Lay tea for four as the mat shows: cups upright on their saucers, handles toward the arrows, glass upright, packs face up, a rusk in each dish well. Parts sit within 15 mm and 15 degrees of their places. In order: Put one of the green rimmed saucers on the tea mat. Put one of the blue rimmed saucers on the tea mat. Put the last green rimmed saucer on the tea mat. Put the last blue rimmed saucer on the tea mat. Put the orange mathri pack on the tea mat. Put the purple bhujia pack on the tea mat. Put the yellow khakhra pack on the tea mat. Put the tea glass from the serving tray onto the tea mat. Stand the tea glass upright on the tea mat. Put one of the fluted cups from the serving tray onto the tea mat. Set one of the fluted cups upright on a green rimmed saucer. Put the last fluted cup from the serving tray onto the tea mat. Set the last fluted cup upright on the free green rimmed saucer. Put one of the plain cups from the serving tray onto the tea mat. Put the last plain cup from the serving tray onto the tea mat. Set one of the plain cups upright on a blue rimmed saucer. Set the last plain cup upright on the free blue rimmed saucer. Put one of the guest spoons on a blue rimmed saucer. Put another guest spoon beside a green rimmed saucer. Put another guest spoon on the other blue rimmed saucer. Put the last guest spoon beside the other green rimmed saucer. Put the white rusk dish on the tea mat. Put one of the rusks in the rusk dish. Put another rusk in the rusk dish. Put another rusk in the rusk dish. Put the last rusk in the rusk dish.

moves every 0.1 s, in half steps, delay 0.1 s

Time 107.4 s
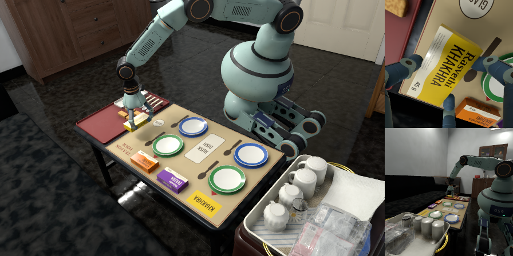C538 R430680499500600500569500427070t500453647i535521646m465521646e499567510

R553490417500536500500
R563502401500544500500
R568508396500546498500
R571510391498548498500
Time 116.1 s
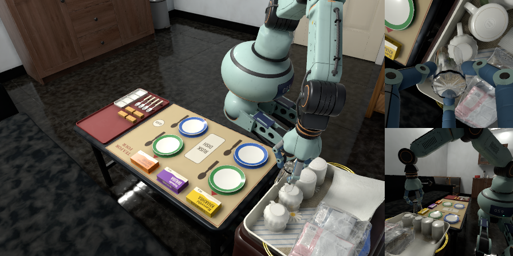C538 R554654398482597515572524435040t500473646i524514646m475515646e583549462

R454518614531500533500
R456524614531500533500
R458530610528502531500
R458536610528502531500
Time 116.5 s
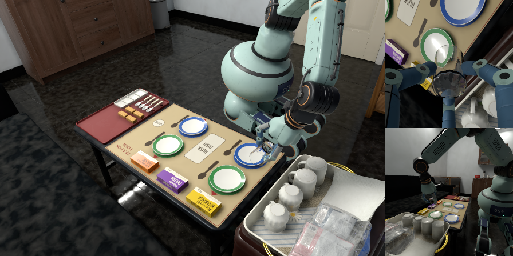C538 R542659426458583537562556444040t500473646i524514646m475515646e586546464

R456544610531500533500i485493494m515489493
R457552608531500533500
R459556605528500531500
R459562605528500531500
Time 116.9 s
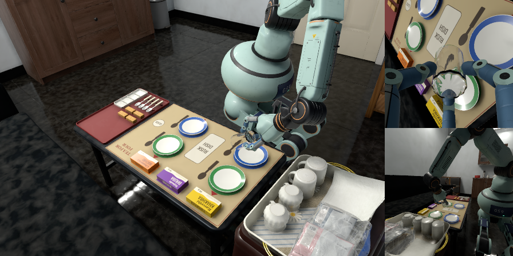C538 R533667447443564551547577457040t500473646i524514646m474515646e586555459

R460564603528500531500
R460564603528500531500
R461562597526500530500
R469562575521500523500
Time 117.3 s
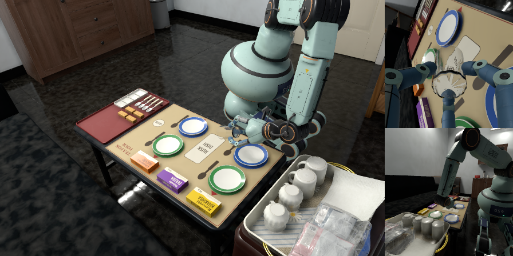C538 R523681473430533563525594478040t500473646i523514646m474514646e584577451

R481560550513500514500
R491550526507500507500
R497534507
R500518500
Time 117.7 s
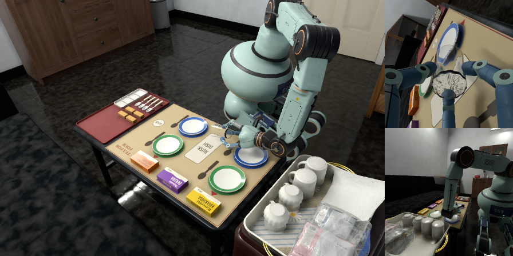C538 R520691480428524565518597484040t500473646i523514646m474514646e582592450

hold
R500502500
hold
Rt500509497i489494496m512492495
Rt500503499i496498499m504497499
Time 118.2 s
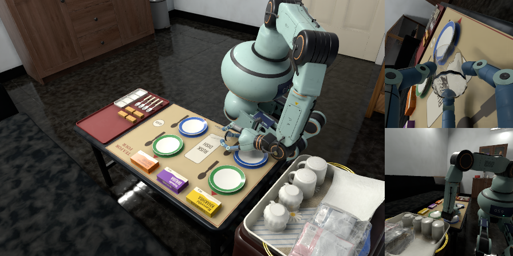C538 R520693480428524565518597484041t500472646i524514646m474515647e582592450

Rt500499500i501501500m499501500
Rt500497500i503502500m497502500
Rt500495500i504503500m496502500
Rt500485500i513507500m488507500
Rt500487500
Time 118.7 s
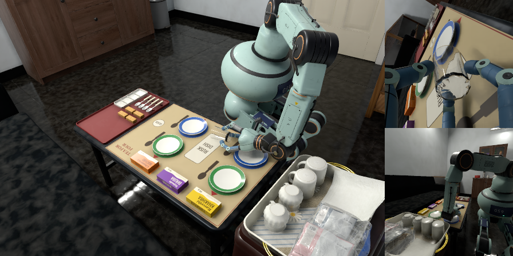C538 R520693480428524565518597484061t500462646i532519647m466519647e582592450

Rt500492500i508504500m493504500
Ri503501500m499501500
hold
hold
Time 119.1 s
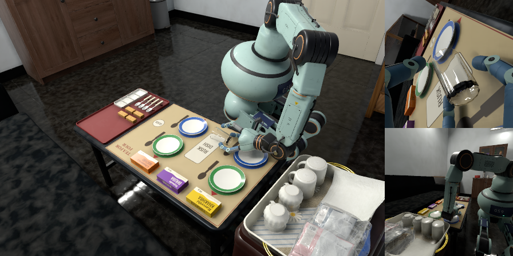C538 R520693480428524565518597484070t500457646i537522647m462522647e582592450

hold
hold
hold
hold
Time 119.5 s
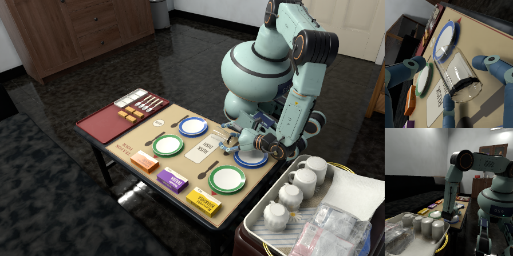C538 R520693480428524565518597484070t500457646i537521647m463522647e582592450

hold
R516486487498500500500
R530470474493504495500
R524448475476512482500
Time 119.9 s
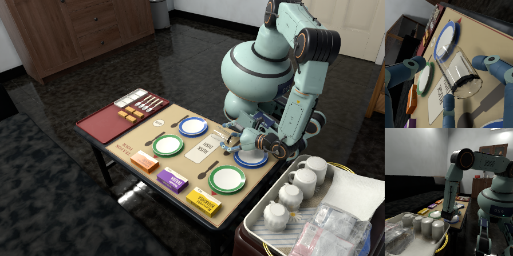C538 R523690477429527565519596481070t500457646i537521647m463522647e584588450

R510430488458522471500
R498424498448528463500
R491430504447530459500
R482444512451532458500
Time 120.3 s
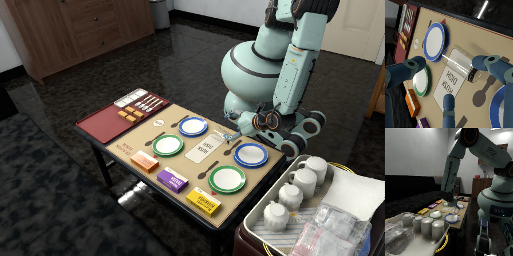C538 R524674476458570558536571440070t500457646i537521647m463522647e576553460

R473458519453534458500
R464470527453534458500
R459480532455534458500
R456488537457534457500
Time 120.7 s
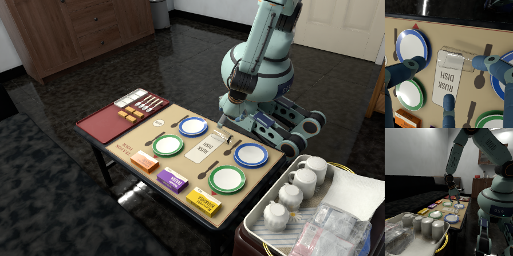C538 R519669481493592538535538414070t500457646i537521647m463522647e558534477

R454496539459532457500
R457504541457532455500
R460512536457534453500
R463524531455534454500
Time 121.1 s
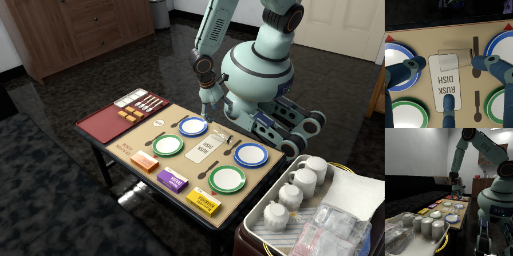C538 R511670488531595504517498401070t500457646i537521647m463522647e533534492

R469534528455532454500
R472546526456530451500
R478558523458530451500
R481566520460530451500
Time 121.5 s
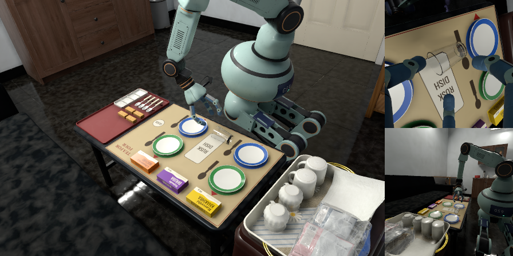C538 R505681493561568459481462409070t500457646i537521647m463522647e505555509

R485564517464528452500
R490552514473522462500
R494540511481516473500
R499520504490508488500
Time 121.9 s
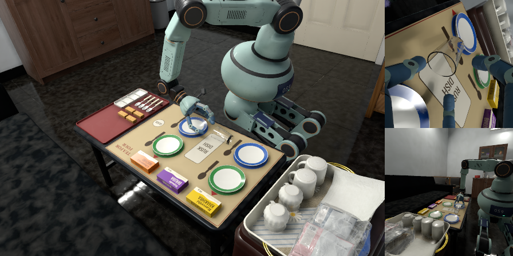C538 R503690495568541439457455422070t500457646i537521647m463522647e492582522

R500506500497502496500
hold
hold
R524510485
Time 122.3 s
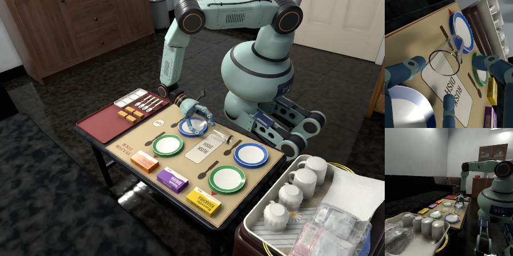C538 R503690495568541439457454422070t500457646i537521647m463522647e491584523

R545520469500498500500
R546522465
R535520471
R521512484
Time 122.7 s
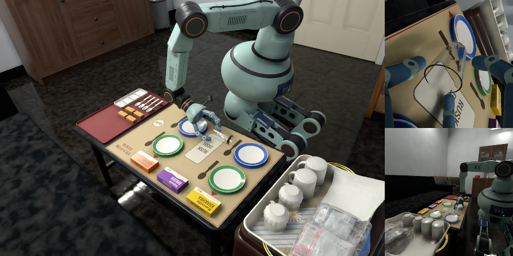C538 R512695488568541439458454422070t500457646i537521647m463522647e493586515

hold
hold
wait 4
R498500500
hold
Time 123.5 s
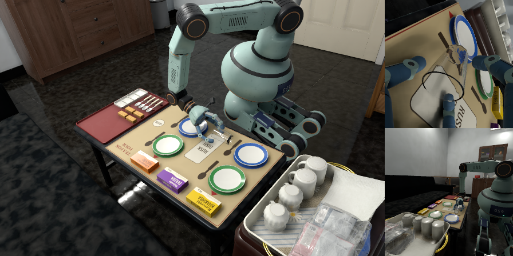C538 R513695488568541439458454422070t500457646i537521647m463522647e494586514

hold
hold
Rt500511500i490494500m510494500
hold
Rt500512500i489494500m511494500
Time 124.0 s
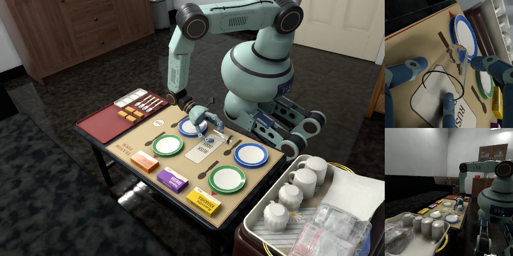C538 R512695488568541439458454422055t500465646i531518647m469518647e494586514

Rt500498500i489494500m500500499
Ri489494500
Rt500505499i497498499m507495498
Rt500513497i491495495m514492496
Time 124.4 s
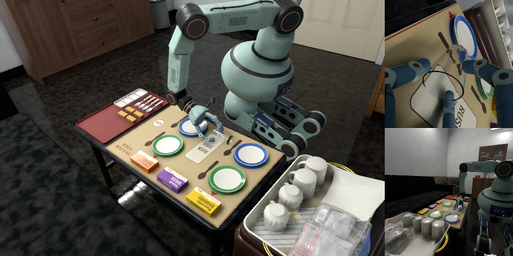C538 R512695488568540439458454422051t500464647i525514648m469518647e494586514

Rt500517496i485492492m520488494
Rt500516495i483491492m519488493
hold
Ri484491493
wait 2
R496476501502500502500
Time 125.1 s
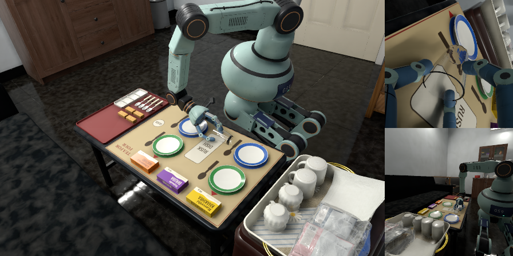C538 R512695488568541440458455422048t500467647i525514646m471518647e494586514

R489452504509500502500
R459444520530502509500
R429448534550506515500
R412452541561510521500
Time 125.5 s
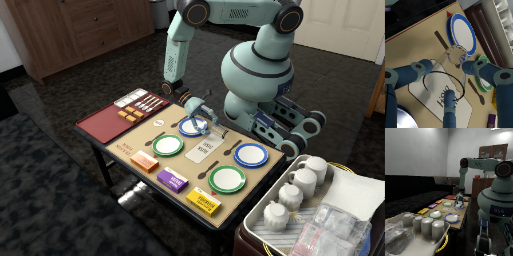C538 R504685492564557448458469414048t500467647i525514646m471518647e497569515

R405458544566512524500
R403464545566516526500
R401470545563518531500
R402476543560520536500i485492493
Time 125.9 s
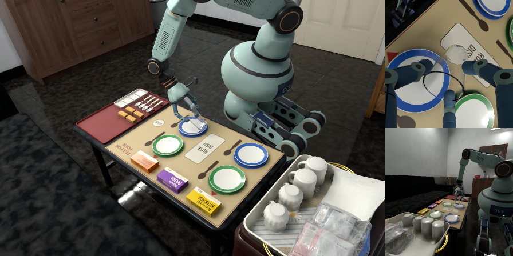C538 R482678503545586478451503413048t500467647i525514646m471518647e504552514

R400482543560524538500
R400490543556524540500
R401498545553524545500
R404502542550524548500
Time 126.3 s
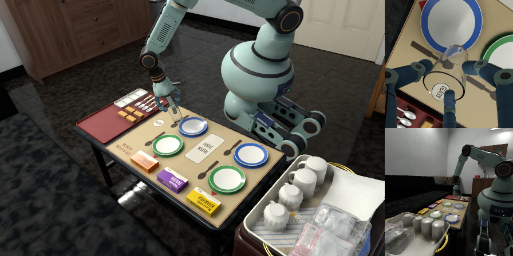C538 R457676516512598516430520431048t500467647i525514646m471519647e508549510

R414506539543522545500
R441518523526514532500
R470530512514506518500
R489522504
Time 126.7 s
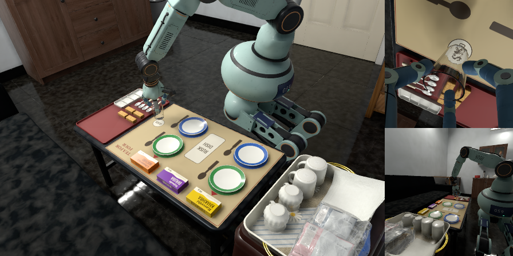C538 R446680521496594532421517441048t500467647i525514646m471519647e506555506

hold
R500500500i485493494m519488492
hold
R500504500
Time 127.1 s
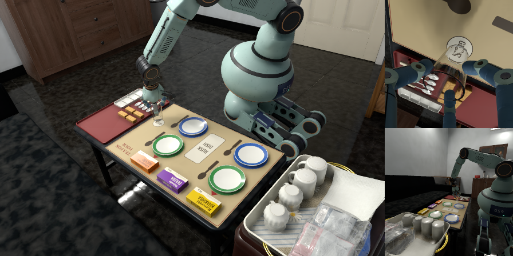C538 R446681521495594533421516441048t500467647i525514646m471519646e506556505

R498514500502500500500
R498524500
R500526500502500498500
R500520500
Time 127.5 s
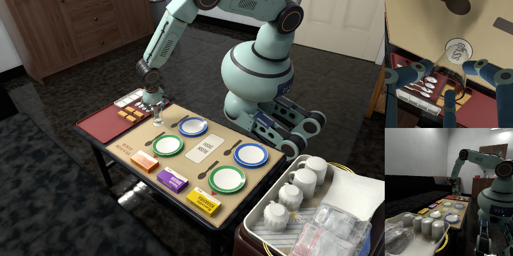C538 R445685521496594534421518441048t500467647i525514646m471519646e505560505

R500510500
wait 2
Rt500508498i492496498m510493497
Rt500499500i499500500m501500500
Rt500498500i502501500m498501500
Rt500496500i503502500m497502500
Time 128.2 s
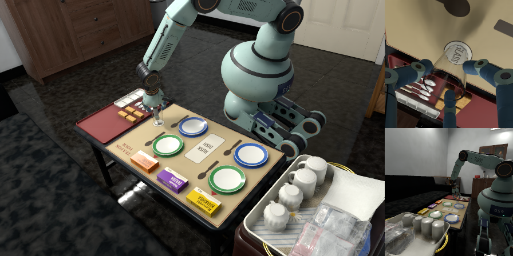C538 R445686521496594534421518441052t500465647i526515647m470520647e504561505

Rt500490500i512507500m491504500
Rt500489500i513507500m490504500
Rt500493500i510505500m494502500
Rt500498500i504502500m498500500
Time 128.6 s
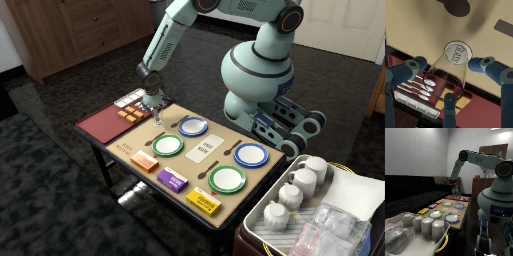C538 R445686521496594534421518441074t500455647i538522647m461523647e504561505

R500496500t500498500i503502500m498500500
R500476500
R503456495500502500500
R521448472498506502500
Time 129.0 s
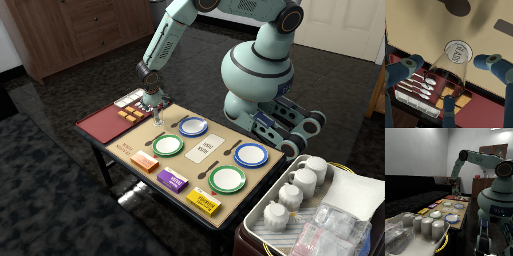C538 R446683521496594534421518442077t500453647i540523647m460523647e506557505

R542452443496508503500
R558468418494510501500
R566486406492512501500
R571494401492514501500
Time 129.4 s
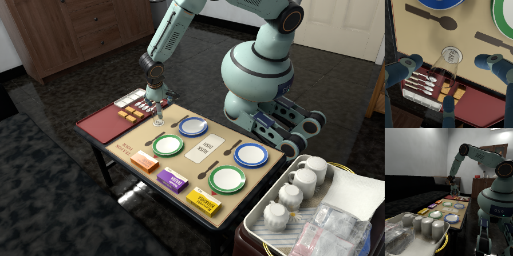C538 R455674507496595532417514446078t500453647i540523647m459523647e516548496

R573496399492514501500
R571496399490514502500
R571494399490514502500
R572494397492514501500
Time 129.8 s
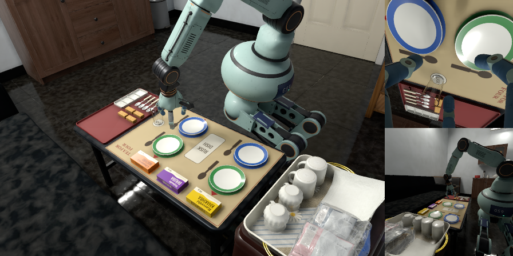C538 R471673485497596526411509455078t500453647i540523647m459523647e528545486

R571494399492514501500
R571494399490512502500
R571494399490512502500
R571496399492514500500
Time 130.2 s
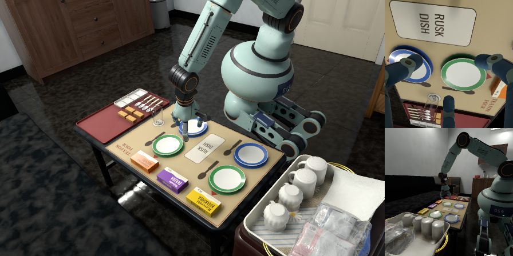C538 R487672462497598521407505463078t500453647i540523647m459523647e540545477

R570494397492514500500
R571494399492514500500
R571494401492514500500
R571494399490514500500
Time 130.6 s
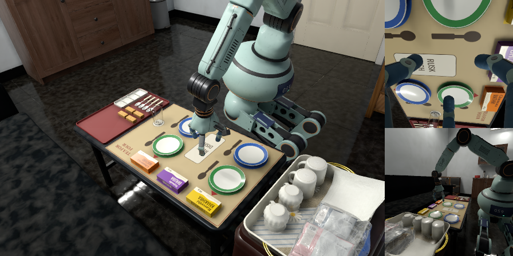C538 R503670439498599516404502474078t500453647i540523647m459523647e551547470

R571494399490514500500
R569494402492514500500
R571496399492514500500
R571496399492512500500
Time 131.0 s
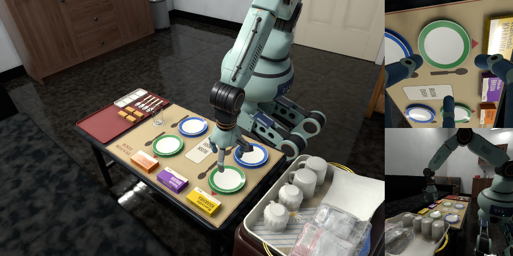C538 R518669417499599511401500484078t500453647i540523647m459523647e559551464

R573494399492512500500
R571494401492514500500
R569492402492514500500
R564494409491512498500
